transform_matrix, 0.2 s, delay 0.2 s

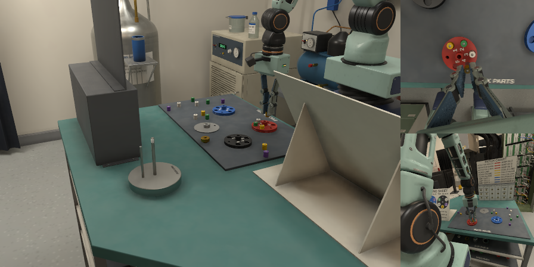R 394 -42 66, 0 0 -100, 26 -97 0, 13. Base. Camera 1083 847 470, -40 -82 -41, -90 44 0
matrix: 0.966 0.257 0.003 0.394 0.257 -0.966 -0.004 -0.042 0.002 0.004 -1.000 0.066; gripper: 0.013
base: 0.000 0.000 0.000

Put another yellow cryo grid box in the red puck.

matrix: 0.966 0.257 0.000 0.395 0.257 -0.966 -0.002 -0.042 0.000 0.002 -1.000 0.058; gripper: 0.007
